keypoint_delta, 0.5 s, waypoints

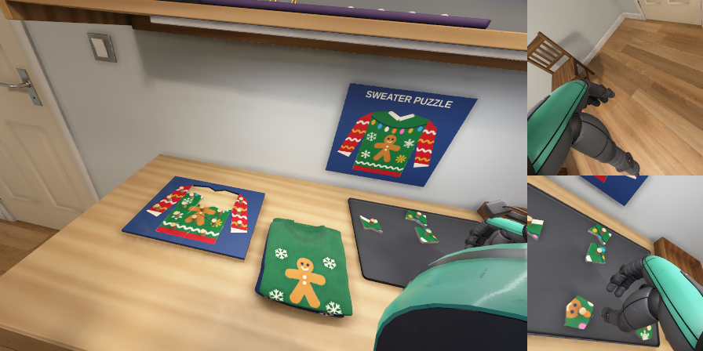R 522 388 313, -1 100 1, 44 0 90, 22, tips 15 28 125, 24 65 126, 6 65 126, -10 40 66, -21 39 60. L -563 329 -186, 1 100 1, 85 0 -53, 96, tips 15 12 123, 21 -106 124, 4 -106 125, -13 -107 122, -28 -104 102. Base. Head -34 27. Camera 495, 5 56 83, 100 -8 0

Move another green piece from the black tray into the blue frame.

R628523458492499500514499495t500499500r500500500l500500500 L500500500
